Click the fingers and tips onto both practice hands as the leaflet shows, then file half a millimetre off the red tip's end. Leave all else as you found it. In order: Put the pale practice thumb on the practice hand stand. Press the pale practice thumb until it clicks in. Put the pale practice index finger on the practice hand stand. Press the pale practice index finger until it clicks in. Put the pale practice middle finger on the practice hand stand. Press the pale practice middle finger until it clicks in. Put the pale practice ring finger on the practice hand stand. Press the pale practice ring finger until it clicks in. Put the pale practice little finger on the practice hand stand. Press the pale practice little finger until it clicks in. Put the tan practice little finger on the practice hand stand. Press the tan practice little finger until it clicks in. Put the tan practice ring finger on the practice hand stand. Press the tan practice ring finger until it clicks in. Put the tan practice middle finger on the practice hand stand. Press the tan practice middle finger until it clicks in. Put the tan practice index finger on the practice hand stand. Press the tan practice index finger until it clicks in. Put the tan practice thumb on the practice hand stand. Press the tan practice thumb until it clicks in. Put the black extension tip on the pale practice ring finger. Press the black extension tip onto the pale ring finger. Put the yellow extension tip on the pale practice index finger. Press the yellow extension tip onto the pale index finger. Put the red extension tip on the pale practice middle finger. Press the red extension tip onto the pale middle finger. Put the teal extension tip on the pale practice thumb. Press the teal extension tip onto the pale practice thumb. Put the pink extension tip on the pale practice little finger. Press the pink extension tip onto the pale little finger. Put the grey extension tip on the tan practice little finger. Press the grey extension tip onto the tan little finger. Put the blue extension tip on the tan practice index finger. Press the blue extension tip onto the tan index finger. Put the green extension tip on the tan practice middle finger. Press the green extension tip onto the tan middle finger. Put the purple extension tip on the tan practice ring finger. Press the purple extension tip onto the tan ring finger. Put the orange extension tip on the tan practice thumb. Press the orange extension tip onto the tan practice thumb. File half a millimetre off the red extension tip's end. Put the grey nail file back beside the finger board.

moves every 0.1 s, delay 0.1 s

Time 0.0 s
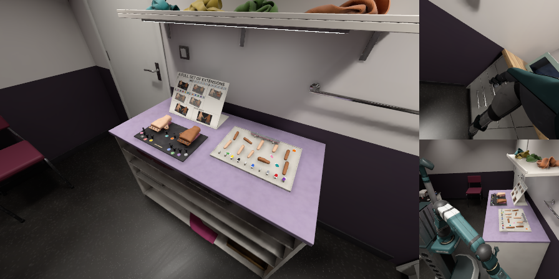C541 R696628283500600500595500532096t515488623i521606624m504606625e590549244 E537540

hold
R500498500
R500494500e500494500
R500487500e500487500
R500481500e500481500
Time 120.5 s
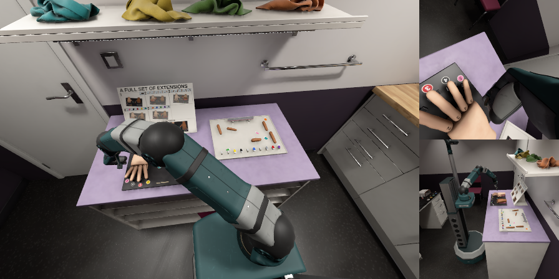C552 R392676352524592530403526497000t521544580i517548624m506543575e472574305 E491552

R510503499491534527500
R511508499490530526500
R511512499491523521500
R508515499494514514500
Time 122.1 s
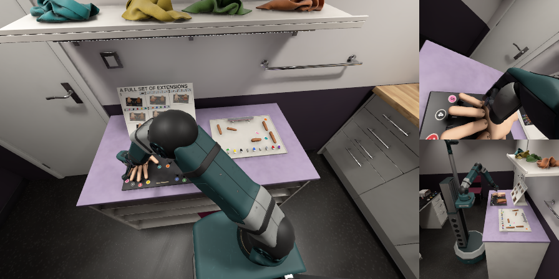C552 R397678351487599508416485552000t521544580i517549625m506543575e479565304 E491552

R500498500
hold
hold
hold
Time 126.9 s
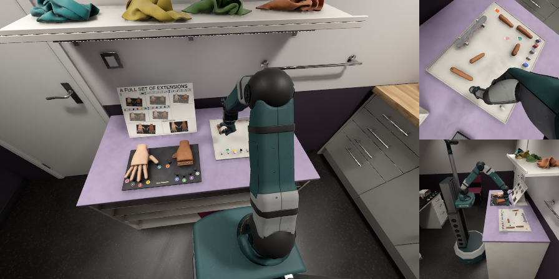C552 R515676402439579512579561502000t554542618i521548621m506540564e528556326 E491552

R535508533493525501500
R526514525495517500500
R519519518498510500500
R514520513499506500500
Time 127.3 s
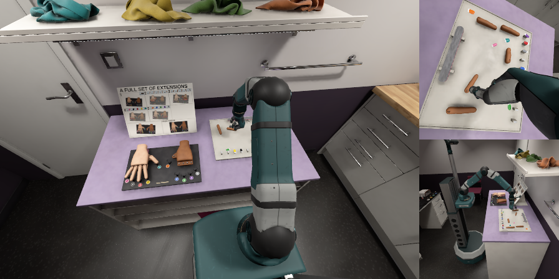C552 R530681417445580523574560469000t554542618i521548621m506540564e535569339 E491552

R509516509500503500500
R505510506500502500500
R503505502
hold
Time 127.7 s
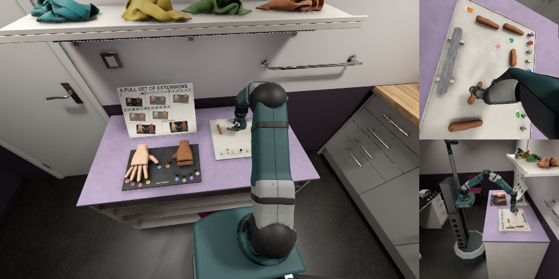C552 R532686419445580525572560466000t554542618i521548621m506540564e537574342 E491552

R500500500
hold
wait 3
R500505501
R500510501
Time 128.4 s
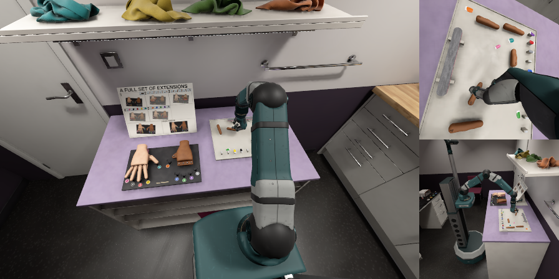C552 R532686420445580525572560466000t554542618i521548621m506540564e537574342 E491552

R500515501
R500516501501499500500
R500514501
R500508500500500500500
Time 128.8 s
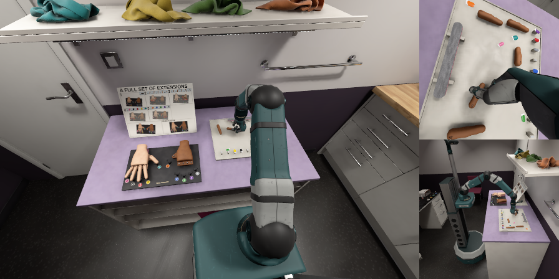C552 R532693420445580525573560467000t554542618i521548621m506540564e537578344 E491552

R500503500
R500501500
hold
hold
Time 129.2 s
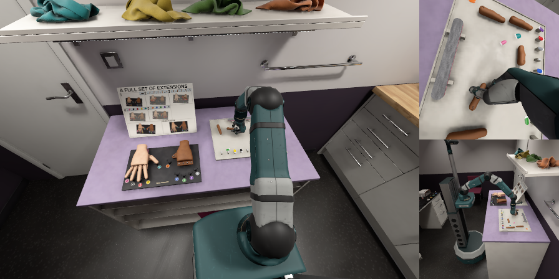C552 R532694420445580525573560467000t554542618i521548621m506540564e537579345 E491552

Rt494499502
hold
Rt494500502
Rt494500502
Rt494500502
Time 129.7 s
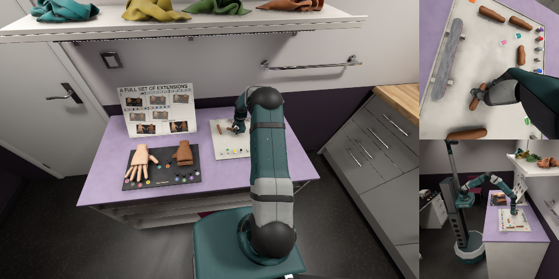C552 R532694420445580525573560467000t548541620i521548621m506540564e537579345 E491552

Rt494500501i500499500
Rt494501501
Rt494500501i499498499
Rt494502500
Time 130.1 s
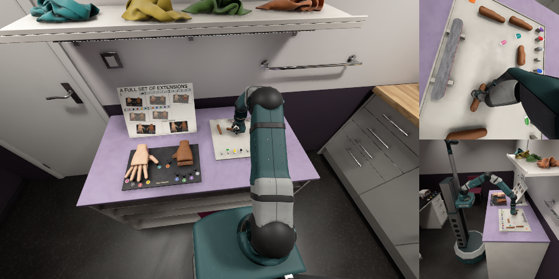C552 R532694420445580525573560467000t545540621i521548622m506540564e537579345 E491552

hold
hold
R500497500
R500493500
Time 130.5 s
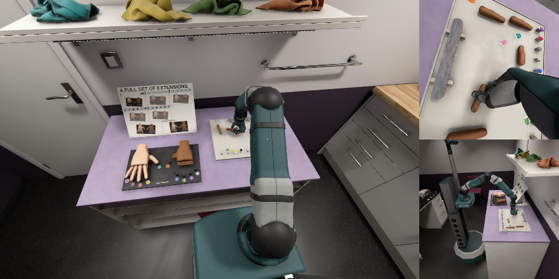C552 R532694420445580525573560467000t543540621i520547621m506540564e537579345 E491552

R500488499500499500500
R499482498500497500500
R496472496500491500500
R493465492500483500500
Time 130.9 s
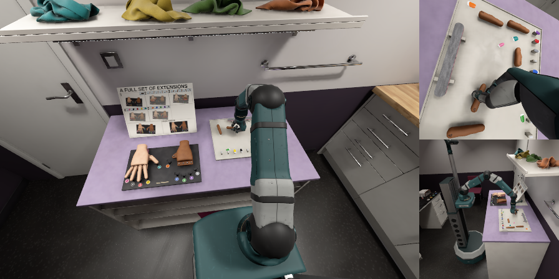C552 R532689420445580524573560468000t543540621i520547621m506540564e537575343 E491552

R490465490500473500500
R488470491500465500500
R487481494499460500500
R486492496499457500500
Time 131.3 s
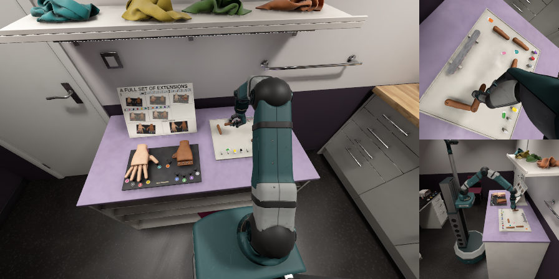C552 R527674415440580498580560503000t543540621i520547621m506540564e535567337 E491552

R484498498500454500500
R481500498500453500500
R478500497500452500500
R475500496500451500500
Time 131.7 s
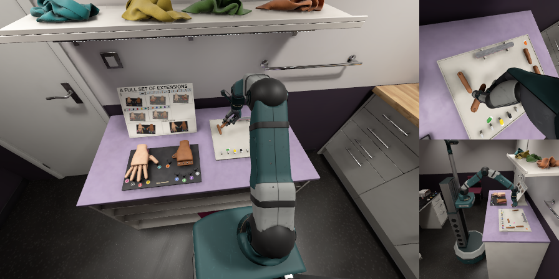C552 R521673412452580464564560547000t543540621i520547621m506540564e533568338 E491552

R473500493500451500500
R470500491500450500500
R468500488500449500500
R467500484500448500500
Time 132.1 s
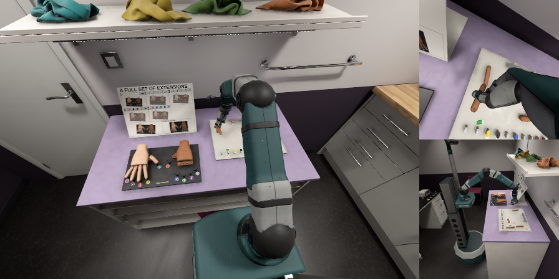C552 R511673409488580441515560578000t543540621i520547621m506540564e526571339 E491552

R466500480500447500500
R466499477500447500500
R468500473500447500500
R470500469500447500500
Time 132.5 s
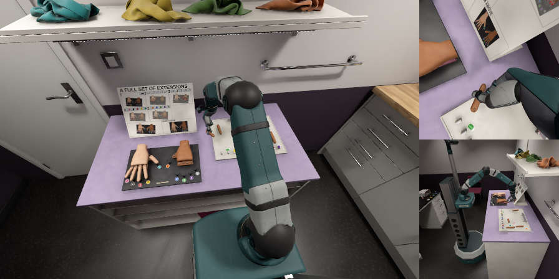C552 R498673401534580450455560566000t543540621i520547621m506540564e517569336 E491552

R473499466500447500500
R475500464500447500500
R479500463499447500500
R483500462499447500500
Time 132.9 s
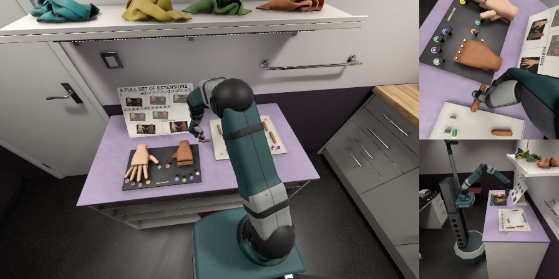C552 R486673386560580496420560506000t543540621i520547621m506540564e508560325 E491552

R487500461500448500500
R490500462500449500500
R494499464499450499500
R497499466499451499500
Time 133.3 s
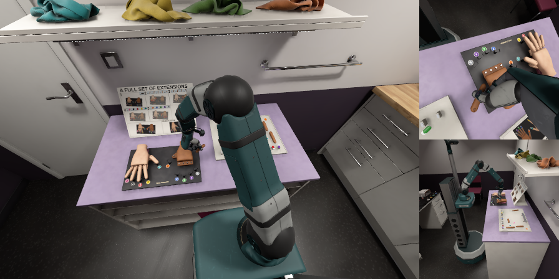C552 R480673373549580535434560454000t543540621i520547621m506540564e506554316 E491552

R499500468499452500500
R500501470500453500500
R499505472500456500500
R497510474499460500500
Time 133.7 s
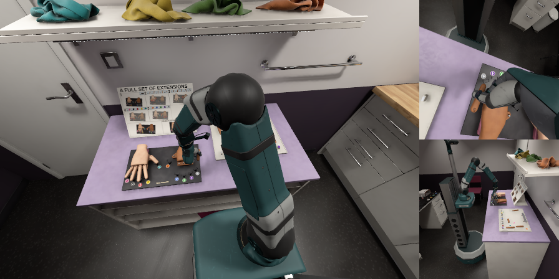C552 R478673360514580559482560422000t543540621i520547621m506540564e508547306 E491552

R495516477499469499500
R494520481499478500500
R496517488500487500500
R498512494
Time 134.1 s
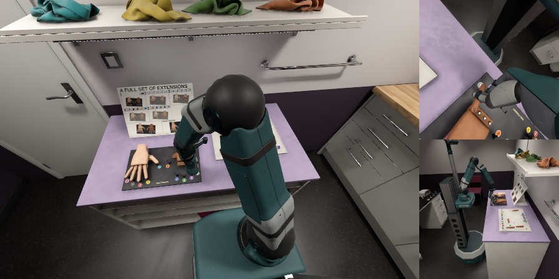C552 R475679350485580558520560422000t543540621i520547621m506540564e506547304 E491552

R500506498500499500500
hold
hold
hold
hold
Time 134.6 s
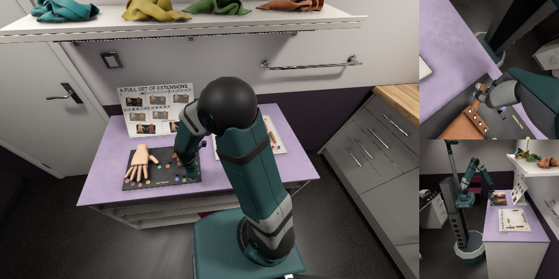C552 R475682349483580557523560424000t543540621i520547621m506540564e504548305 E491552

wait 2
R499501503
R498503505
R496505507
R496505508
R497505506
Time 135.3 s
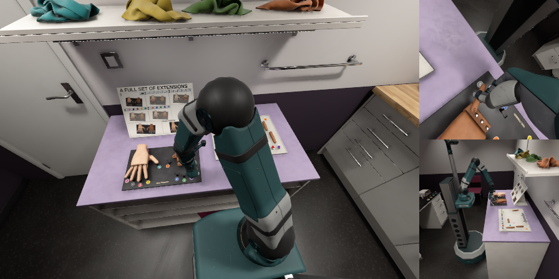C552 R474684350483580557523560424000t543540621i520547621m506540564e503549306 E491552

R499503503
R500502500
R501502498
hold
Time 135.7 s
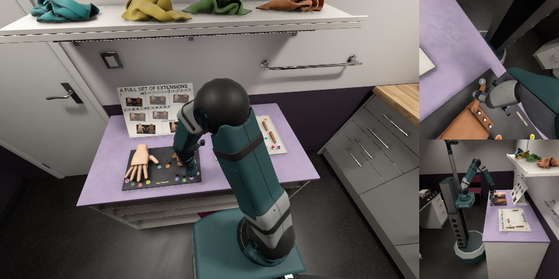C552 R473685352483580557523560424000t543540621i520547621m506540564e502551308 E491552

R501501499
R500501501
R500501502
R499500502
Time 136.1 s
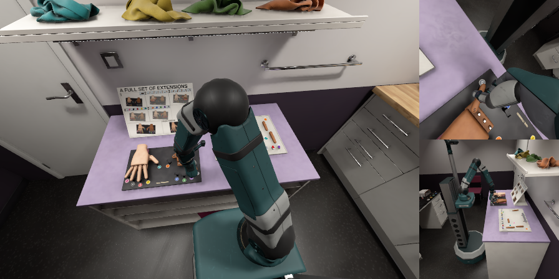C552 R473686352483580557523560424000t543540621i520547621m506540564e502551308 E491552

R499500501
R500501499
R500501498
R501501498
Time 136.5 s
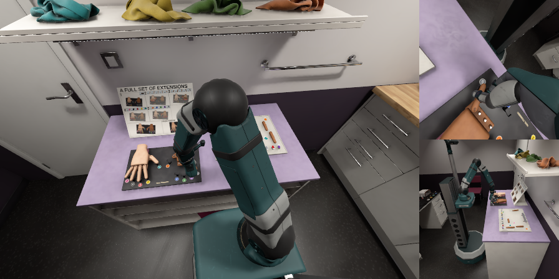C552 R473686352483580557523560424000t543540621i520548621m506540564e501551308 E491552

hold
hold
R500501500
R500501501
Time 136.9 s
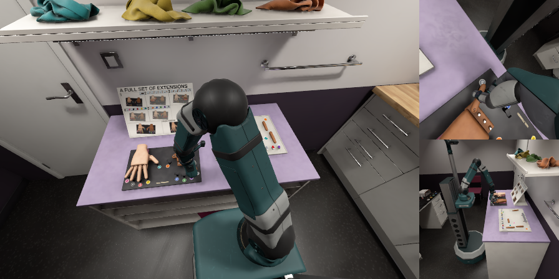C552 R473686352483580557523560424000t543540621i520547621m506540564e501551309 E491552

hold
hold
hold
hold
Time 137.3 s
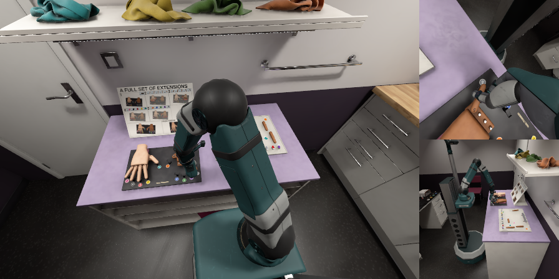C552 R473687352483580557523560424000t543540621i520547621m506540564e501551309 E491552

Rt504493501i500501500
Rt504491501
Rt504491501
Rt504497500
R500500500t504502499
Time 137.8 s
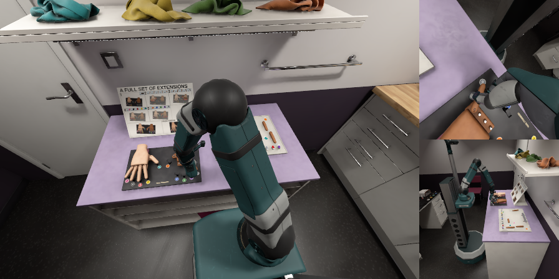C552 R473687352483580557523560424000t547532622i520548621m506540564e501551309 E491552

Rt504504498i500499500
Rt504504498i500498500
Rt505503498
Rt505502498
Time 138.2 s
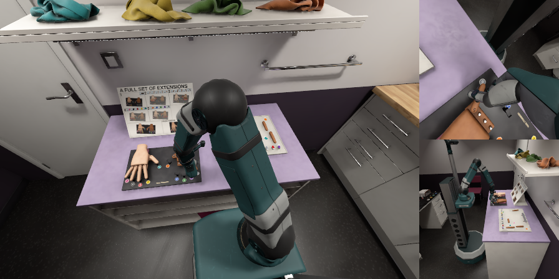C552 R473687352483580557523560424000t552534621i520547621m506540564e501552309 E491552

Ri501500500
Ri501501500
Ri501502500
hold
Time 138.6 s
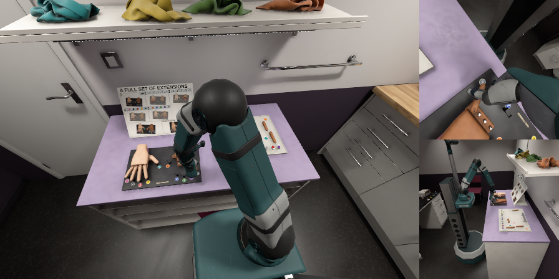C552 R473687352483580557523560424000t556536619i520547621m506540564e501552309 E491552

Ri501502500
R500498500i500501501
R500494499
R500486499i499500501
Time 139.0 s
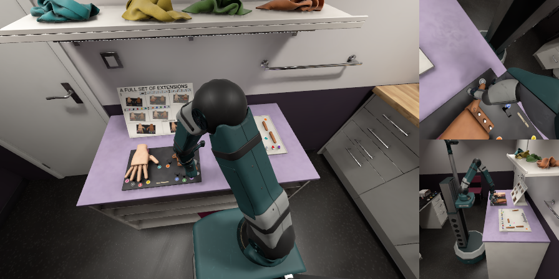C552 R473686352483580557523560424000t557536619i521548621m506540564e501551309 E491552

R500481499i499499500
R499482500t497500501i500499499
R500486500t495501502
R500492501t495501502
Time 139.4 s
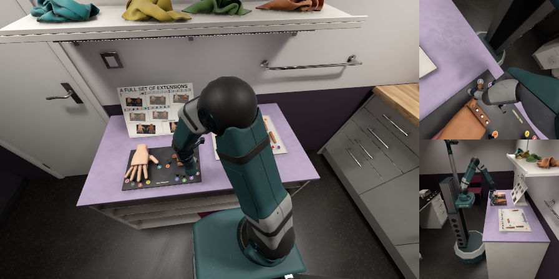C552 R472680352482580557523560424000t556536619i520548622m506540564e504548305 E491552

hold
hold
Rt499500500
R499501500500499500500
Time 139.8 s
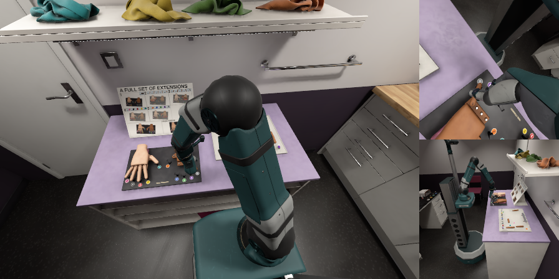C552 R473678352483580557523560424000t551537621i521548621m506540564e506547303 E491552

R496503501500495500500
R492506502500491500500
R489511503500488500500
R487515504500486500500
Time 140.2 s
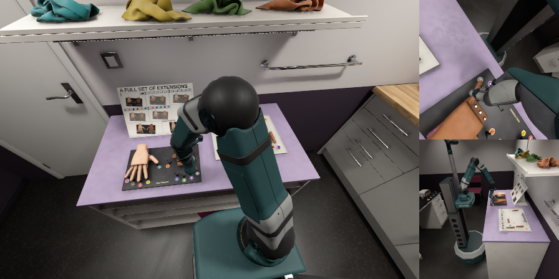C552 R471679352479580556529560425000t550537621i521548621m506540564e504548305 E491552

R490517504500489500500
R495516502500494500500
R498513501
R500511500t498501500
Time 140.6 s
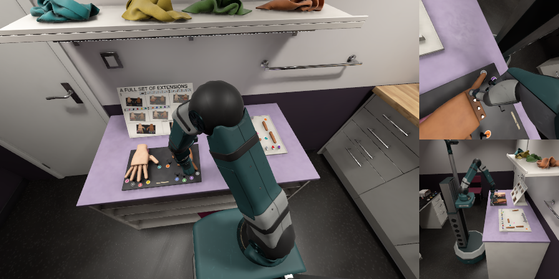C552 R466686353470580552540560430000t551537621i521548621m506540564e500552309 E491552

R500512501t495503501
R500512503t498508499
Rt499514498
Rt498519496
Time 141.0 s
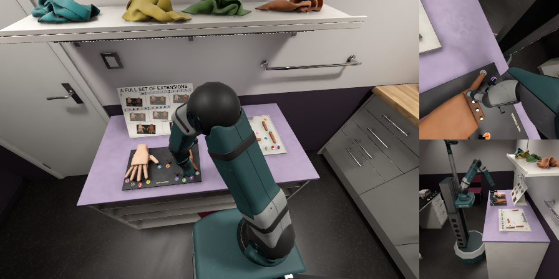C552 R466687353470580553539561431000t554531620i521548621m506540564e498553310 E491552

R500510504t496524495
Rt495527493
Rt493529491
Rt492530490
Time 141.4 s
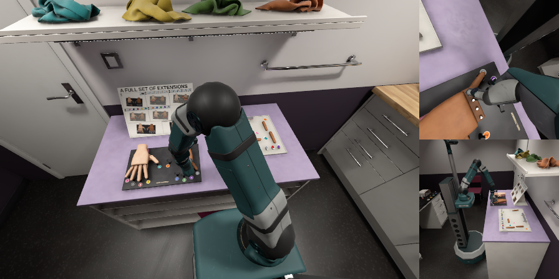C552 R465687354470579553539561431000t556535620i521548621m506540564e498553310 E491552

Rt492530489
hold
R503512501t493527489
R503508501t494526489
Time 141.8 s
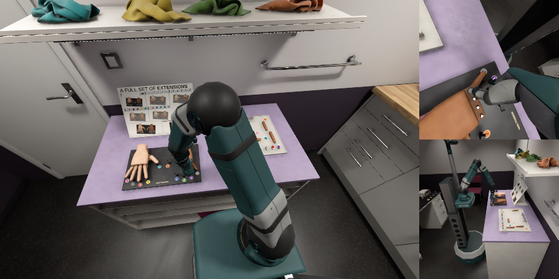C552 R465686354469579553540561432000t555538619i521548621m506540564e498553310 E491552

R503502501t494524490
R504492500t495522491
R504484498t496518493
R502482497t499506498
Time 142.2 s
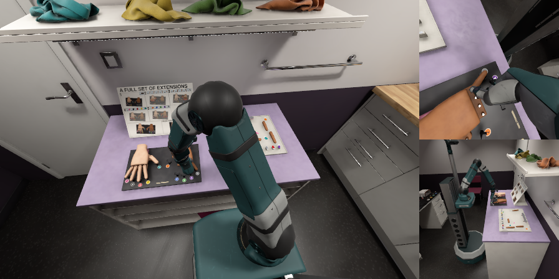C552 R466684353470580552541560431000t551554613i521548621m506540564e501551307 E491552

R500486499t499486507
R500493501t499482509
Rt499485507
Rt500491503
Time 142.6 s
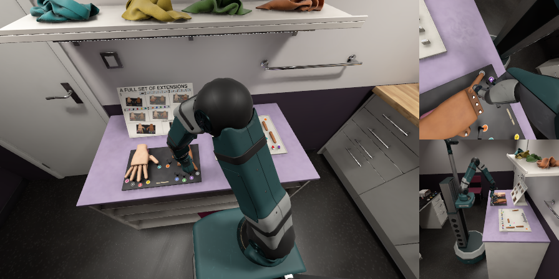C552 R466679353470580552540560431000t550543619i521548621m506540564e503549305 E491552

R500500500
Rt497502500
Rt505504497
hold
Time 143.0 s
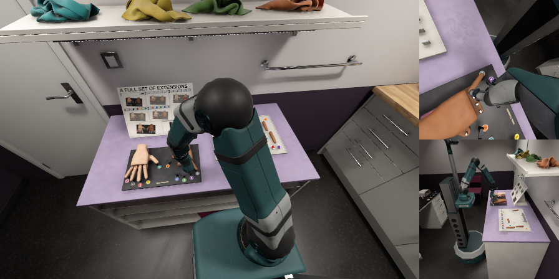C552 R466679353470580552540560431000t549538621i521548621m506540564e503549305 E491552

hold
hold
hold
hold
hold
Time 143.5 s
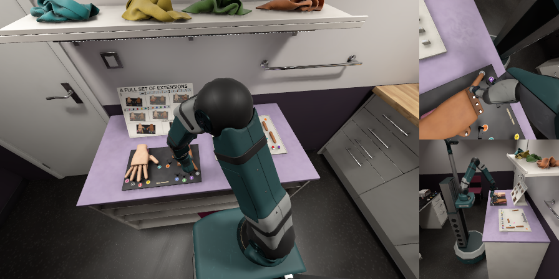C552 R466679353470580552540560431000t555542618i521548621m506540564e503549305 E491552

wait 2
R501497502
R503493505500502500500
R510492517500505500500
R518492530500508500500
